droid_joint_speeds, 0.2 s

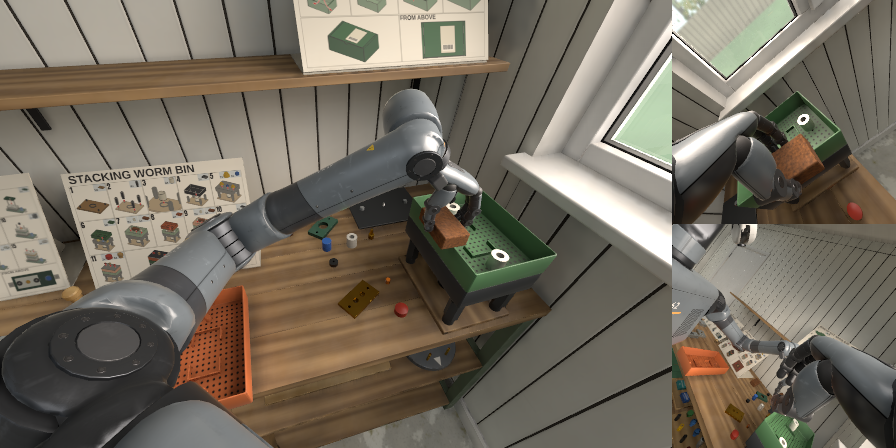R joints 9 60 41 132 137 -82 -21, 360 -205 440, 11 57 -82, 14 81 58, 24, tips 16 26 124, 25 67 124, 6 67 125, -13 40 66. L joints 48 41 -29 116 62 -87 16, 566 55 267, -1 0 -100, -69 72 1, 46, tips 16 -14 124, 26 -76 124, 6 -76 124, -13 -42 56. Torso joints 703. Base. Head 30 42. Camera 123 41 614, 64 37 -67, 50 -87 0

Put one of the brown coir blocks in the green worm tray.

[0.00, 0.00, 0.00, 0.00, 0.00, 0.00, 0.00, 0.75, 0.000, 0.000, 0.000, 0.000, 0.000, 0.000, 0.000, 0.000, 0.000, 0.000, 0.000, 0.000, 0.64, -0.49, -0.38, -1.01, -0.19, 0.20, -0.09, 0.67, 0.000, 0.000, 0.000, 0.000, 0.000, 0.000, 0.000, 0.000, 0.000, 0.000, 0.000, 0.000, 0.000, 0.000, 0.000, 0.00, 0.00, 0.00]
